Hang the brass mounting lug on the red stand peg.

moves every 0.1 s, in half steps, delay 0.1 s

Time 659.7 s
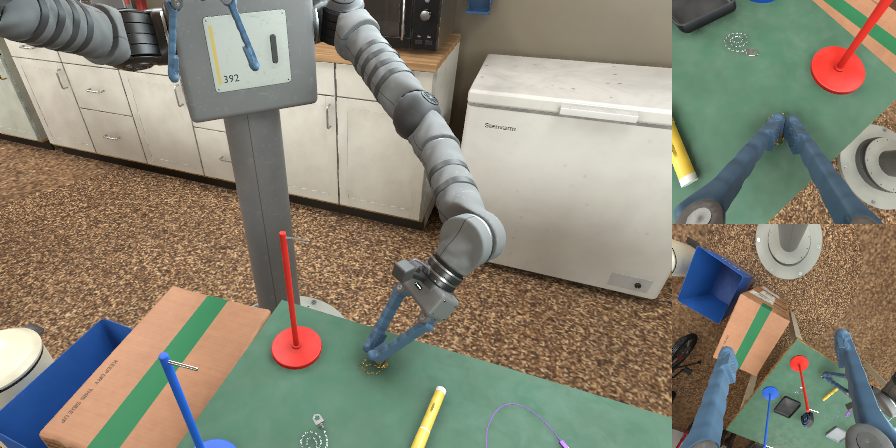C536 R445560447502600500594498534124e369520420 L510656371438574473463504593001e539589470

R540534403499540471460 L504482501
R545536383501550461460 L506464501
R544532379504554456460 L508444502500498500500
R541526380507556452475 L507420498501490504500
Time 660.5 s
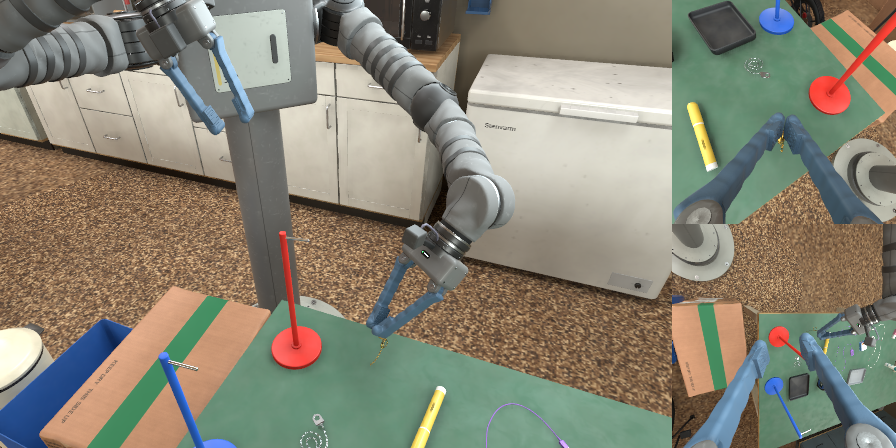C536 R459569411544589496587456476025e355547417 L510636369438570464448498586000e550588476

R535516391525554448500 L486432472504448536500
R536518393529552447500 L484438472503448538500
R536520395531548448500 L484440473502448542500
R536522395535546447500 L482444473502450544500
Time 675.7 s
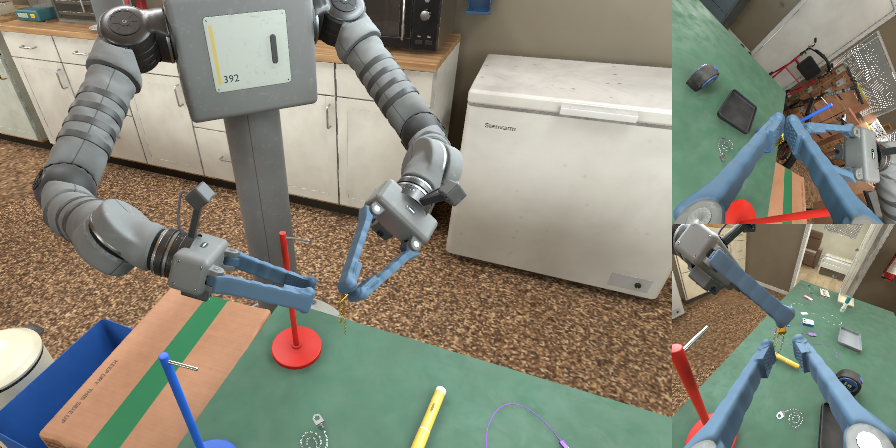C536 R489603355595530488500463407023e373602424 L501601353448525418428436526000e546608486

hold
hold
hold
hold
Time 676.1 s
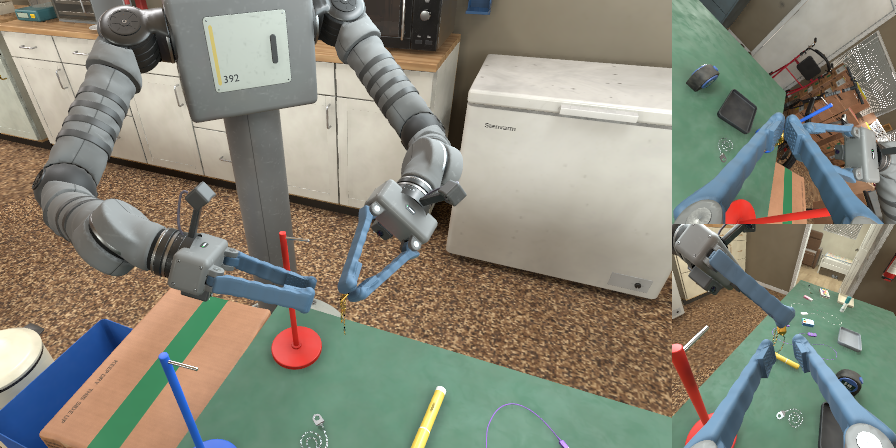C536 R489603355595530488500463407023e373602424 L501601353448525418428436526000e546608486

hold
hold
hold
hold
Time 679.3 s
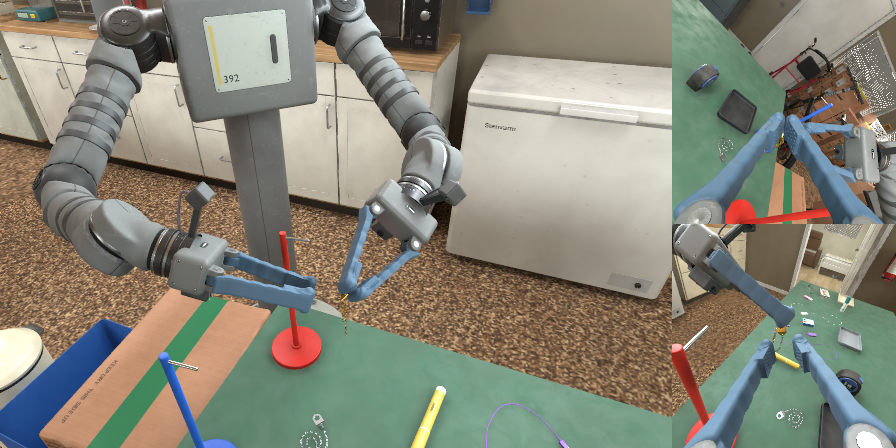C536 R489603355595530488500463407023e373602424 L501601353448525418428436526000e546608486

hold
hold
hold
hold
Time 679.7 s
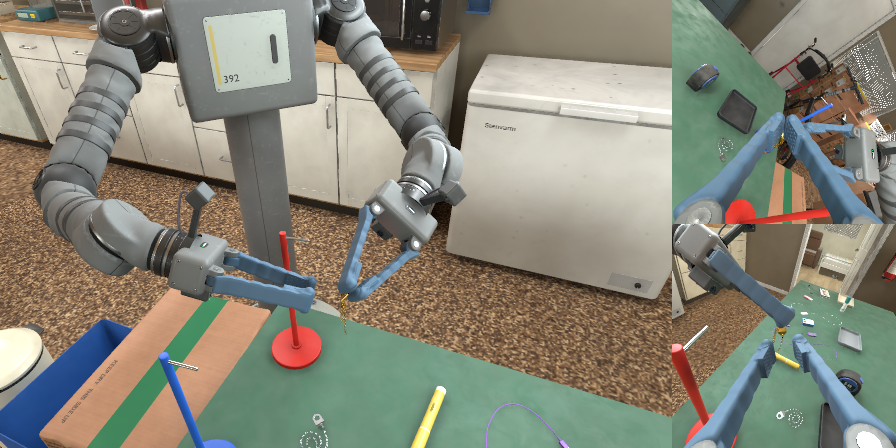C536 R489603355595530488500463407023e373602424 L501601353448525418428436526000e546608486

hold
hold
hold
hold
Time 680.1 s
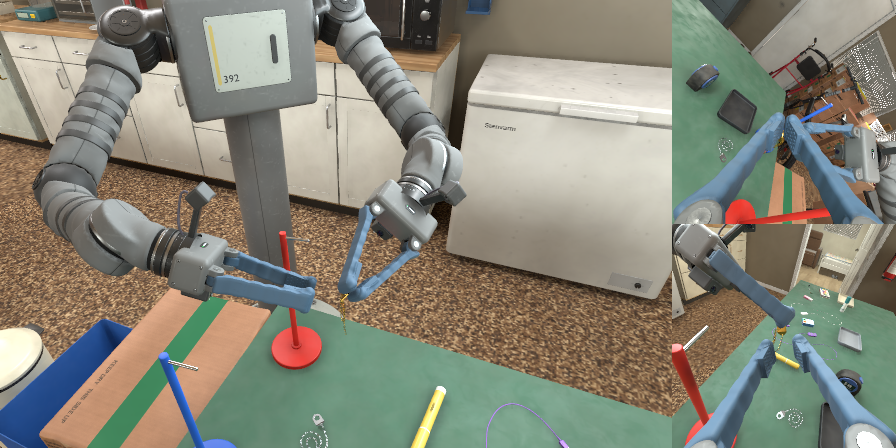C536 R489603355595530488500463407023e373602424 L501601353448525418428436526000e546608486

hold
hold
hold
hold
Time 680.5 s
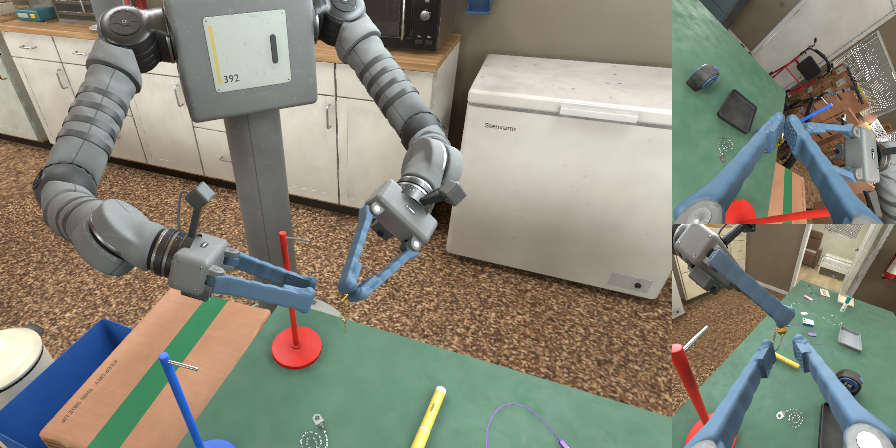C536 R489603355595530488500463407023e373602424 L501601353448525418428436526000e546608486

hold
hold
hold
hold
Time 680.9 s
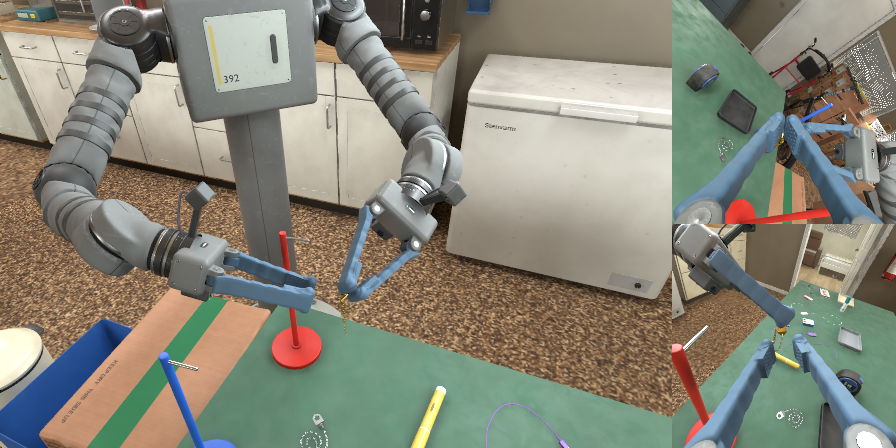C536 R489603355595530488500463407023e373602424 L501601353448525418428436526000e546608486

hold
hold
hold
hold
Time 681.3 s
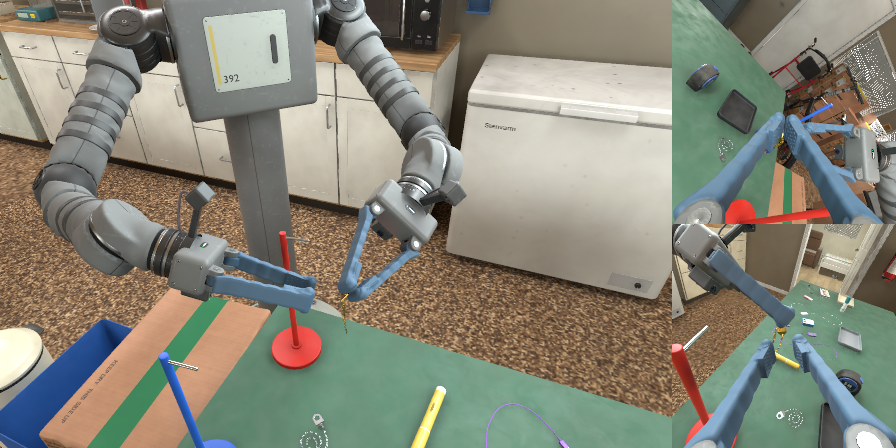C536 R489603355595530488500463407023e373602424 L501601353448525418428436526000e546608486

hold
hold
hold
hold
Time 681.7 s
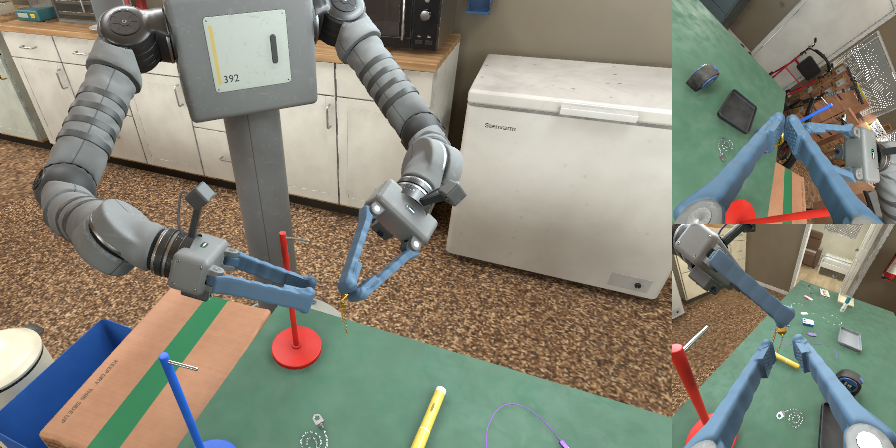C536 R489603355595530488500463407023e373602424 L501601353448525418428436526000e546608486

hold
hold
hold
hold
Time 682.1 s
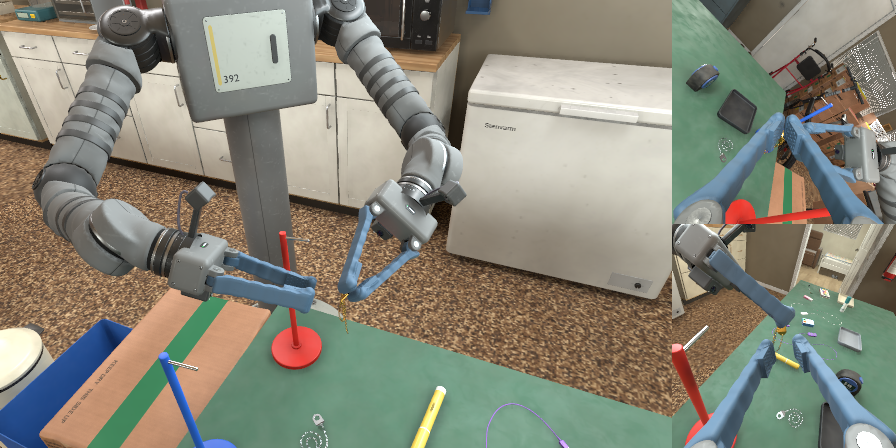C536 R489603355595530488500463407023e373602424 L501601353448525418428436526000e546608486

hold
hold
hold
hold
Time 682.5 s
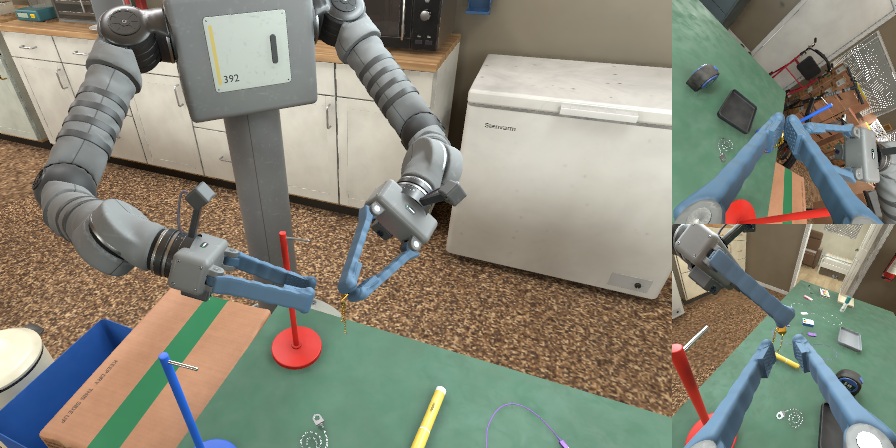C536 R489603355595530488500463407023e373602424 L501601353448525418428436526000e546608486

hold
hold
hold
hold
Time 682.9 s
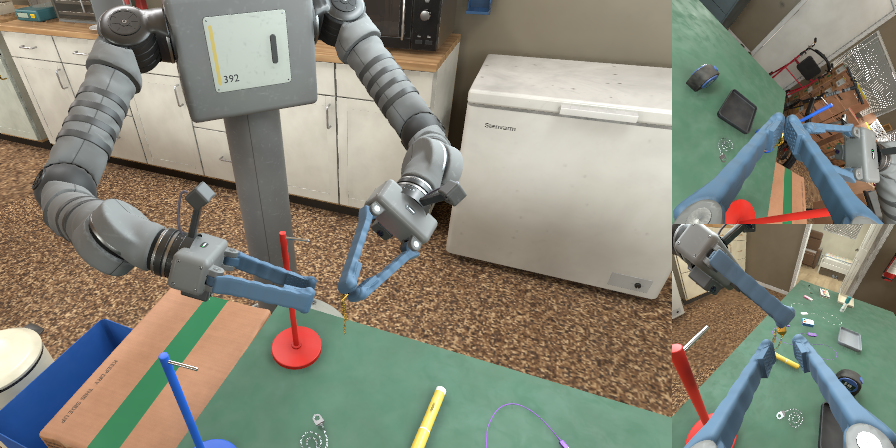C536 R489603355595530488500463407023e373602424 L501601353448525418428436526000e546608486

hold
hold
hold
hold
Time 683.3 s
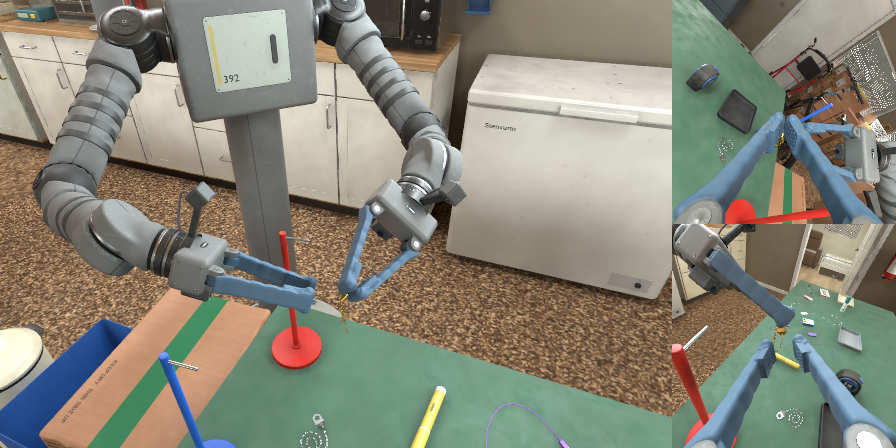C536 R489603355595530488500463407023e373602424 L501601353448525418428436526000e546608486

hold
hold
hold
hold
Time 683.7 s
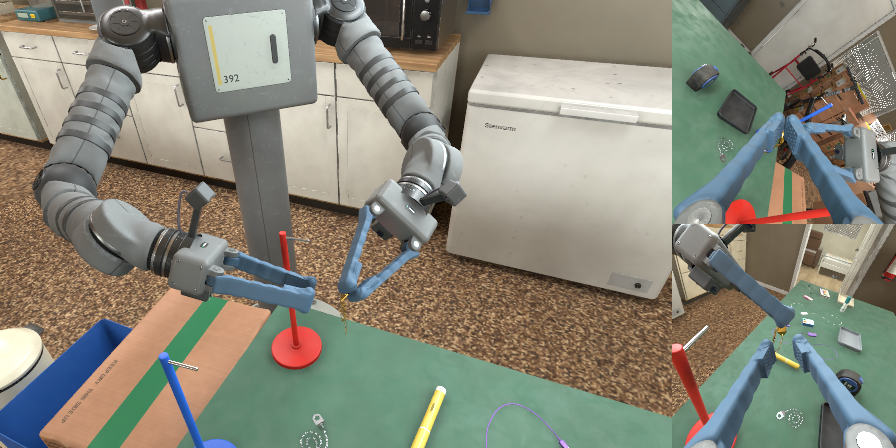C536 R489603355595530488500463407023e373602424 L501601353448525418428436526000e546608486

hold
hold
hold
hold
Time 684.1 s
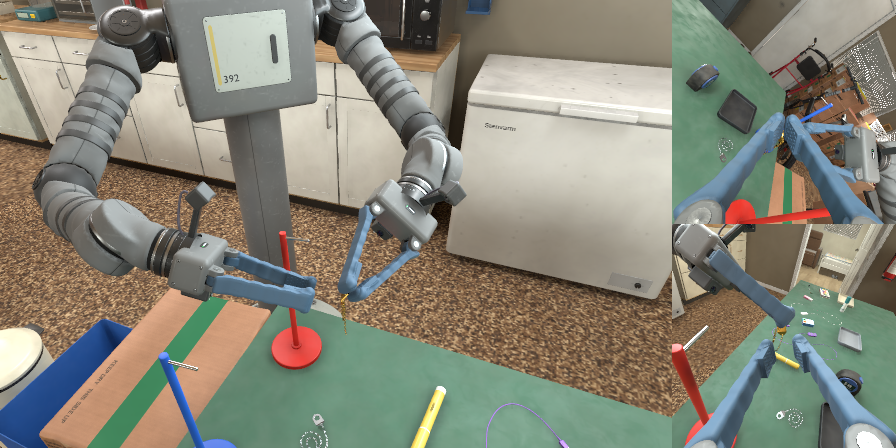C536 R489603355595530488500463407023e373602424 L501601353448525418428436526000e546608486

hold
hold
hold
hold
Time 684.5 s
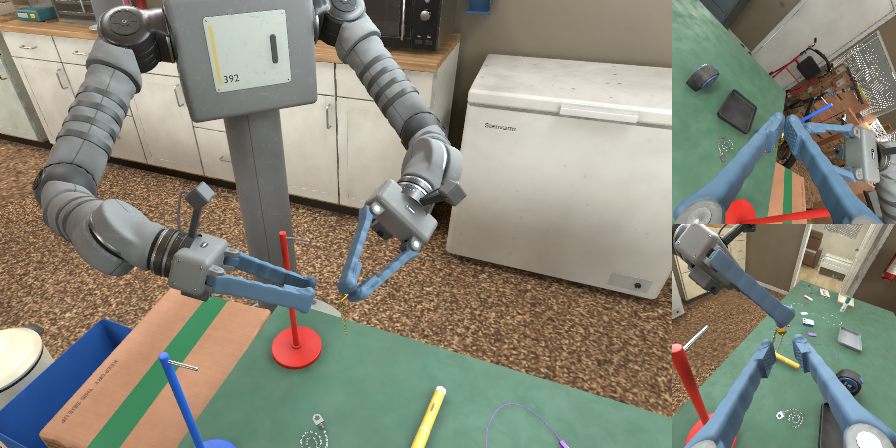C536 R489603355595530488500463407023e373602424 L501601353448525418428436526000e546608486

hold
hold
hold
hold
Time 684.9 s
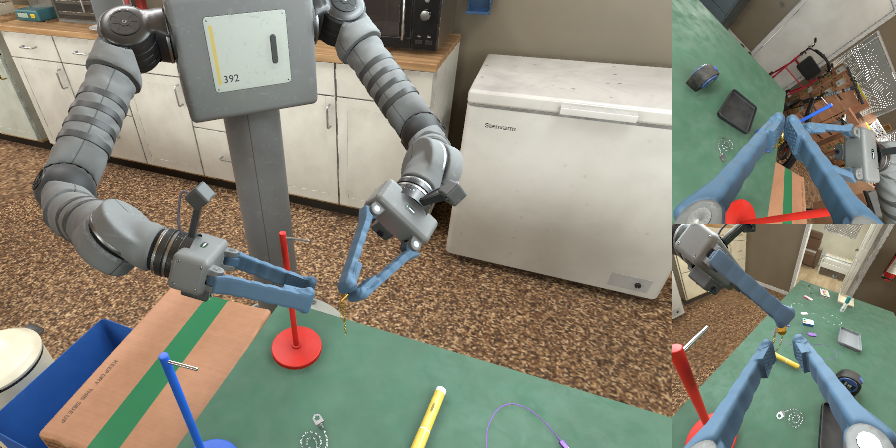C536 R489603355595530488500463407023e373602424 L501601353448525418428436526000e546608486

hold
hold
hold
hold
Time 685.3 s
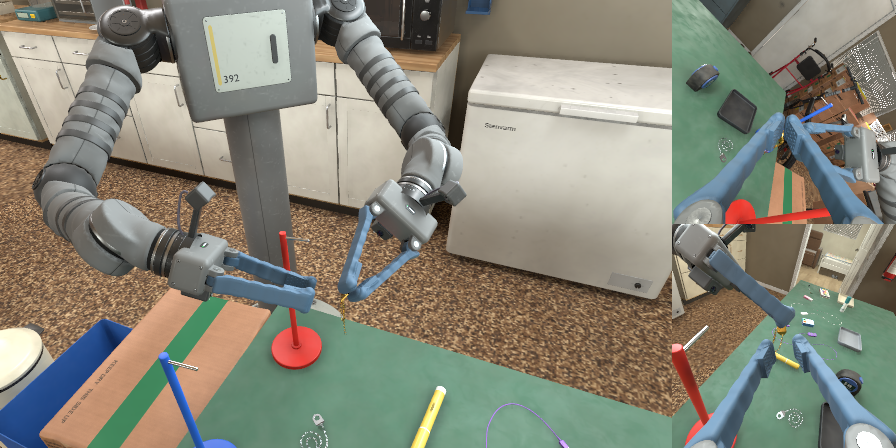C536 R489603355595530488500463407023e373602424 L501601353448525418428436526000e546608486

hold
hold
hold
hold
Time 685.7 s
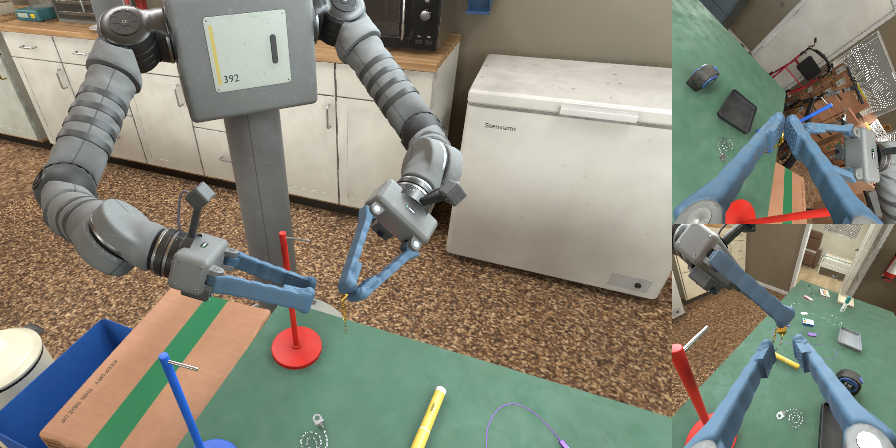C536 R489603355595530488500463407023e373602424 L501601353448525418428436526000e546608486

hold
hold
hold
hold
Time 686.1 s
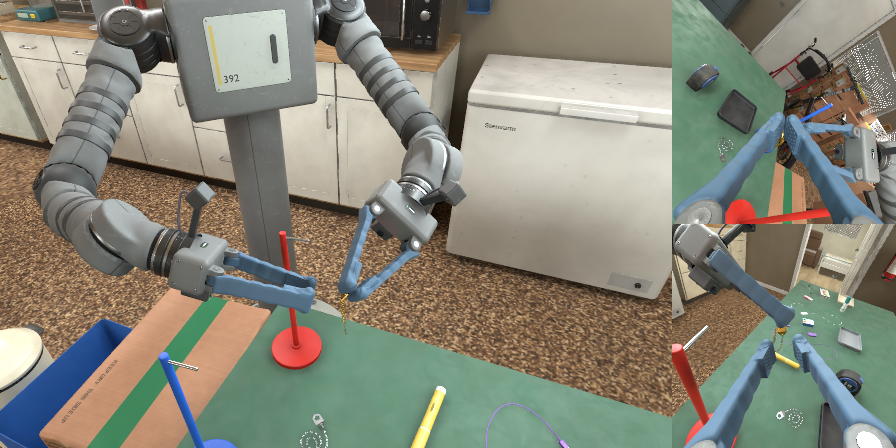C536 R489603355595530488500463407023e373602424 L501601353448525418428436526000e546608486

hold
hold
hold
hold
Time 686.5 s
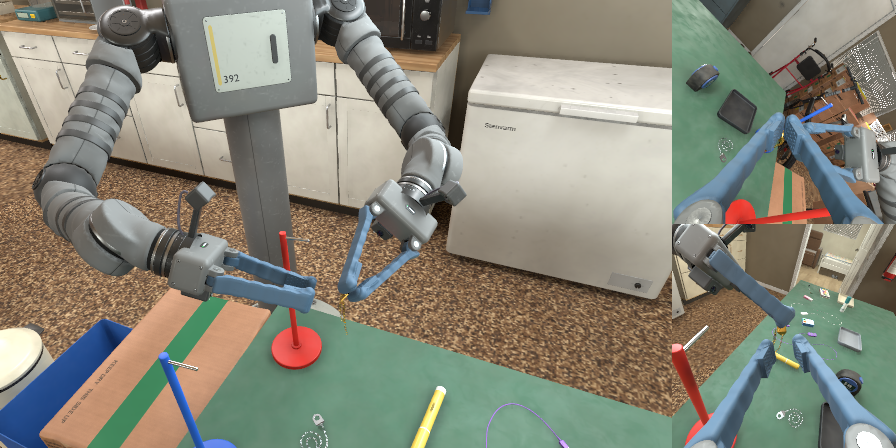C536 R489603355595530488500463407023e373602424 L501601353448525418428436526000e546608486

R506502499
R513504499500502498500
R523508497503504497500
R532512495505504497500
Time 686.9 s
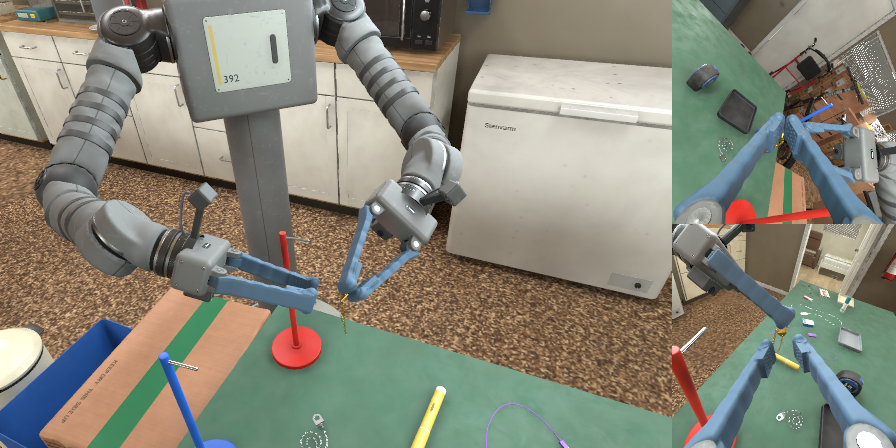C536 R490603355595530487499463407023e373602424 L501601353448525418428436526000e546608486

R536512494505504497500
R538512495
R532510495
R526508496
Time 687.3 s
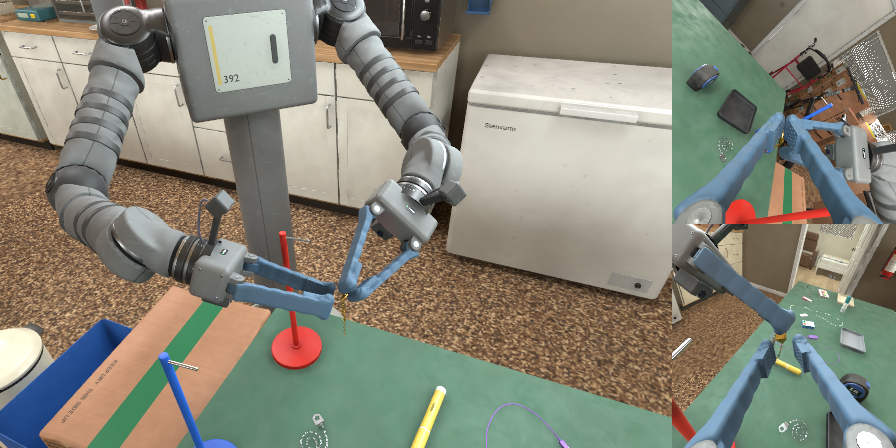C536 R496606355595528487497466406023e379603424 L501601353448525418428436526000e546608486

R517506496
R513504499
hold
hold
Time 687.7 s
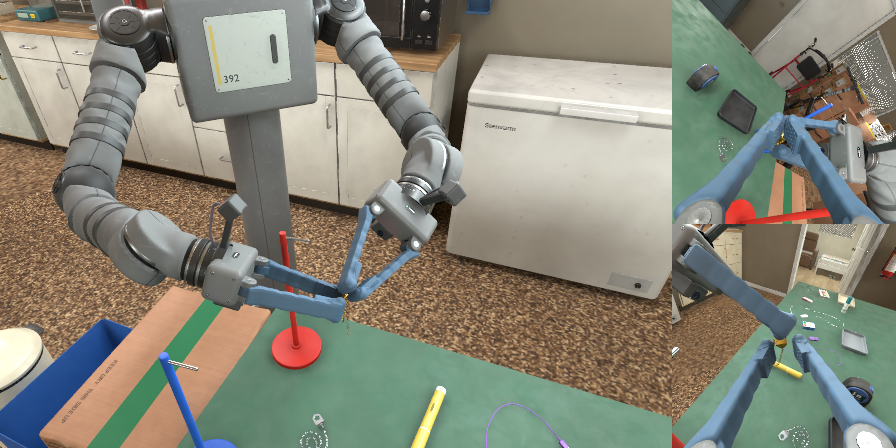C536 R499606354595528486497466406023e382603424 L501601353448525418428436526000e546608486

hold
R500500500500500500484
hold
hold
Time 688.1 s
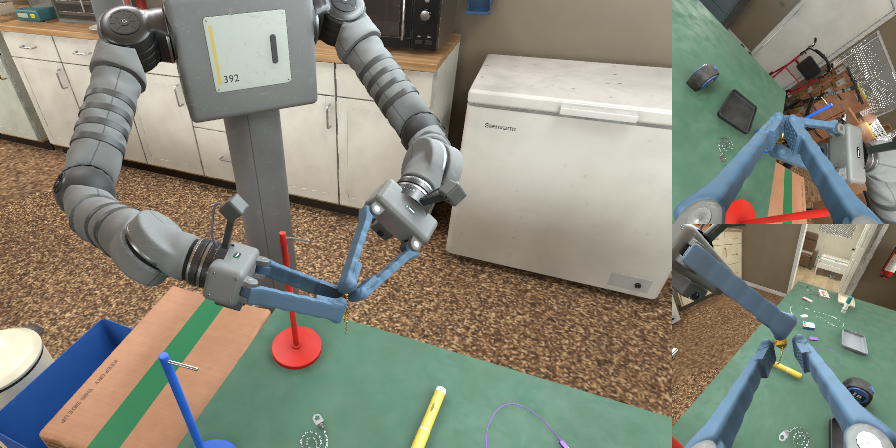C536 R499606354595529486497465406023e382603424 L501601353448525418428436526000e546608486

hold
hold
hold
hold
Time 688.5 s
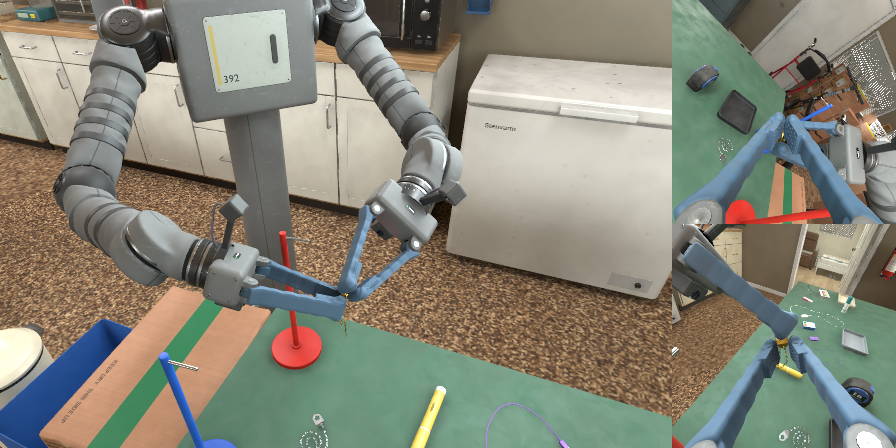C536 R499607354595529486497465406013e382603424 L501601353448525418428436526000e546608486

hold
hold
hold
hold
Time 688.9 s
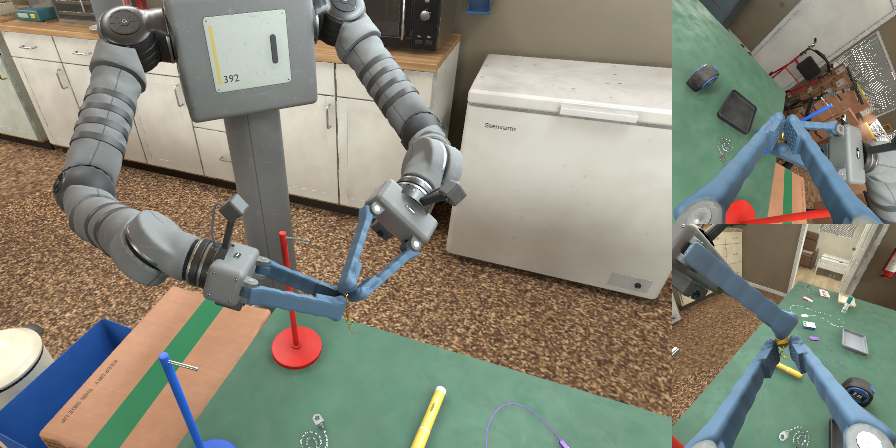C536 R499607354595529486497465406013e382603424 L501601353448525418428436526000e546608486

hold
hold
hold
hold
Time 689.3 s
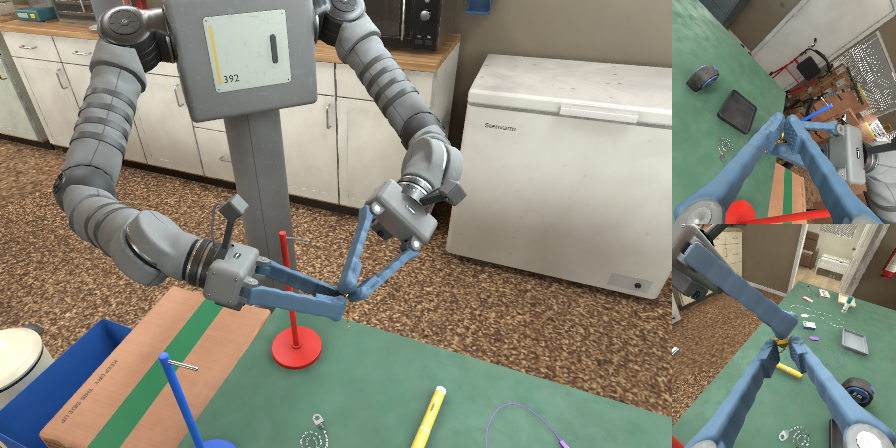C536 R499607354595529486497465406013e382603424 L501601353448525418428436526000e546608486

hold
hold
hold
hold
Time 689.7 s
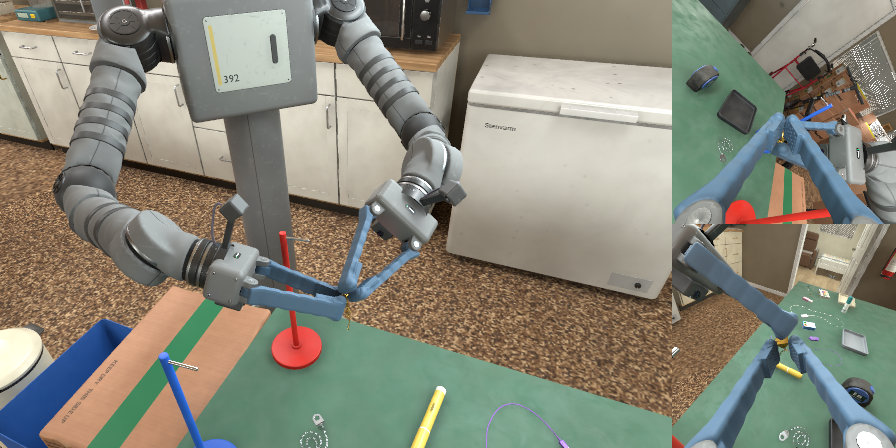C536 R499607354595529486497465406013e382603424 L501601353448525418428436526000e546608486

hold
hold
hold
hold
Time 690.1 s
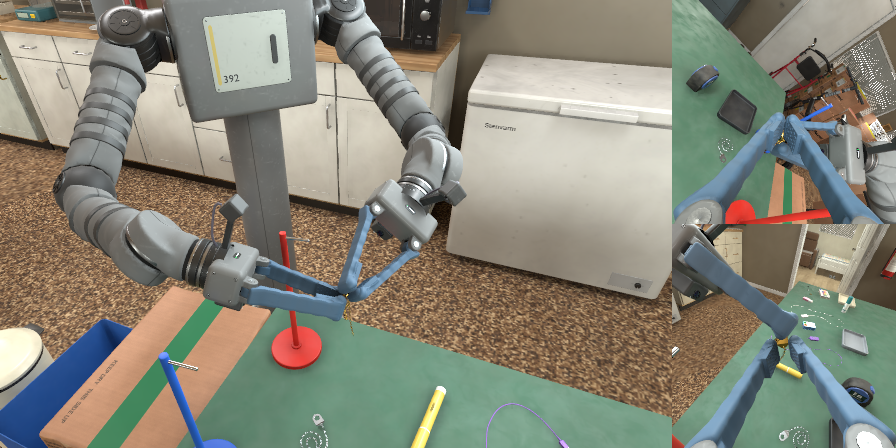C536 R499607354595529486497465406013e382603424 L501601353448525418428436526000e546608486

hold
L500500502
hold
hold
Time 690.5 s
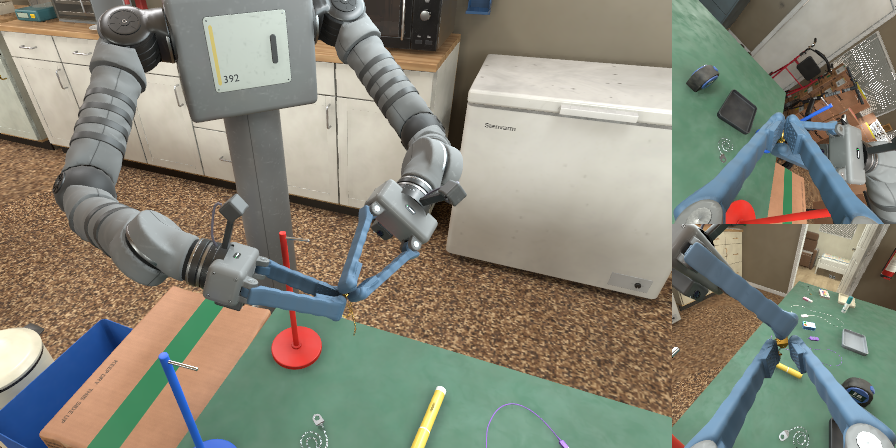C536 R499607354595529486497465406013e382603424 L501601353448525418428436526000e546608486

hold
hold
R500500498
hold
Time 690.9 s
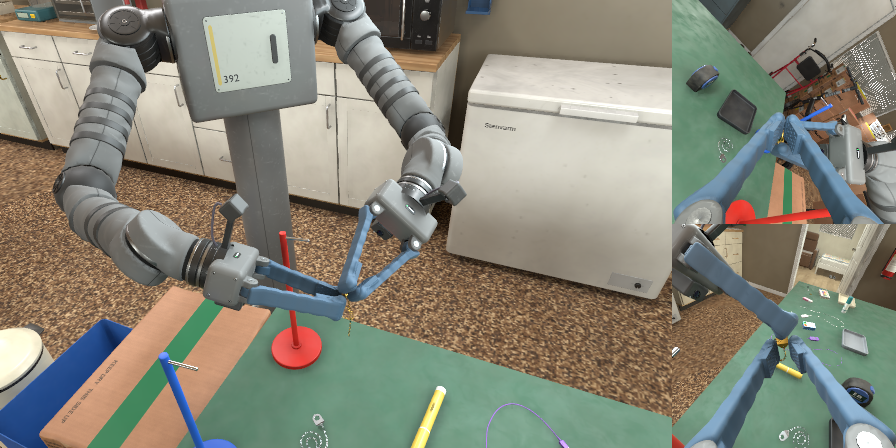C536 R499607354595529487497465406013e382603424 L501601353448525418428436526000e546608486

hold
hold
hold
hold
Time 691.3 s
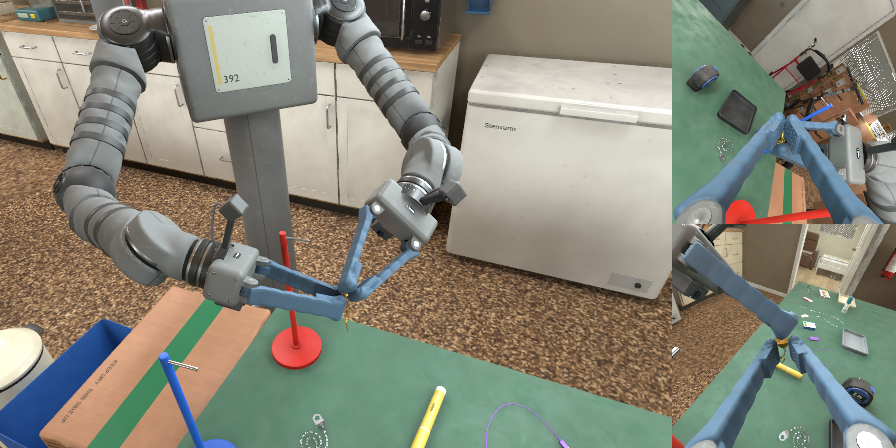C536 R499607354595529487497465406013e382603424 L501601353448525418428436526000e546608486

hold
hold
hold
hold
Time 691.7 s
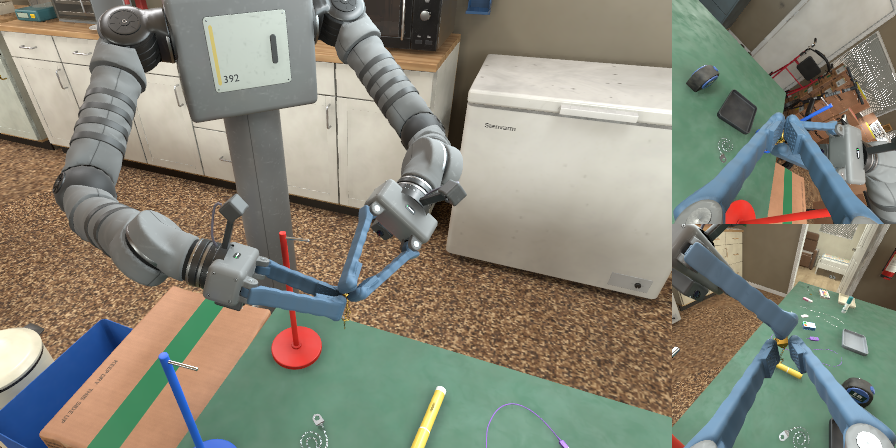C536 R499607354595529487497465406013e382603424 L501601353448525418428436526000e546608486

hold
hold
hold
hold
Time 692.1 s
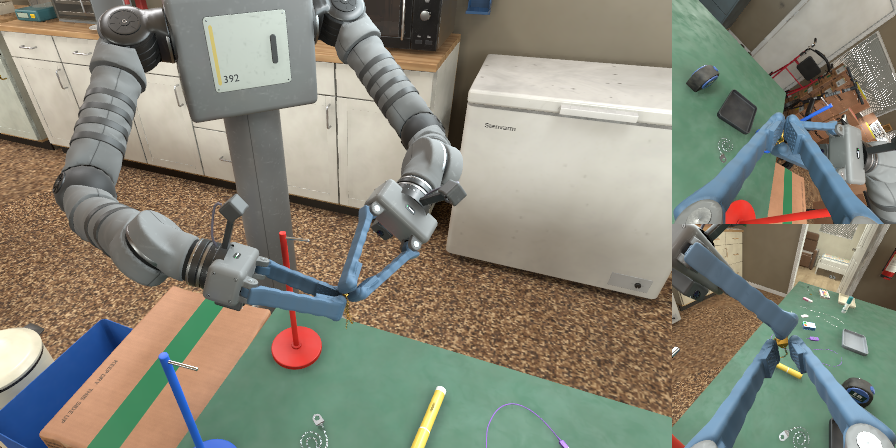C536 R499607354595529487497465406013e382603424 L501601353448525418428436526000e546608486

hold
hold
hold
hold
